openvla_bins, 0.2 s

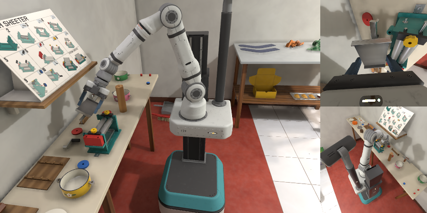R -352 4 1079, -47 88 2, 88 46 9, 75. Base. Camera 713, -6 -86 -51

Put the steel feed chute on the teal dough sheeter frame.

135 140 109 130 129 123 148 128 128 128
